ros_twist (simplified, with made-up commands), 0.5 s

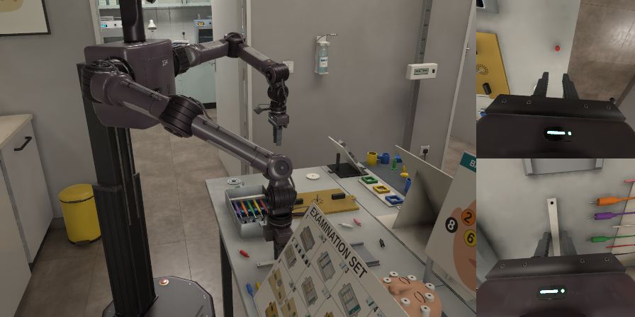R 620 -236 15, 0 0 -100, 53 -85 0, 25. L 459 347 161, 0 -1 -100, -54 84 0, 28. Base. Camera 839 -1134 709, -33 87 -38, 94 34 -3

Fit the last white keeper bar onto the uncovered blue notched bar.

right_twist: {linear: {x: 0.001, y: 0.001, z: 0.046}, angular: {x: 0.00, y: 0.00, z: 0.00}}
right_gripper: {position: 0.000}
left_twist: {linear: {x: 0.001, y: 0.000, z: 0.000}, angular: {x: 0.00, y: 0.00, z: 0.00}}
left_gripper: {position: 0.028}
cmd_vel: {linear: {x: 0.000, y: 0.000}, angular: {z: 0.000}}
